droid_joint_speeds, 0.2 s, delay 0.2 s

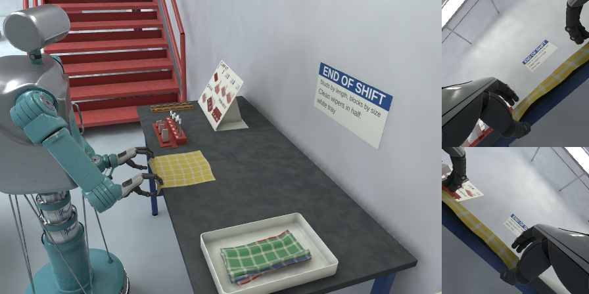R joints 40 27 -115 94 -64 -100 121, 399 -117 -7, 84 1 -54, 54 0 84, 49, tips 15 15 124, 21 79 126, 4 79 125. L joints 3 22 -62 92 -96 -65 113, 400 94 -7, 84 1 -54, -54 -1 -84, 50, tips 15 -15 124, 21 -79 126, 4 -79 125. Torso joints 338. Base. Camera 259 -1284 834, 29 82 -49, 95 -32 2

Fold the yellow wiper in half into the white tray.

[-0.07, -0.01, 0.18, -0.16, -0.06, 0.18, 0.04, 0.48, 0.000, 0.000, 0.000, 0.000, 0.000, 0.000, 0.000, 0.000, 0.000, 0.09, -0.03, 0.03, -0.08, 0.03, 0.05, 0.02, 0.48, 0.000, 0.000, 0.000, 0.000, 0.000, 0.000, 0.000, 0.000, 0.000, -0.001, 0.000, 0.000, 0.00]
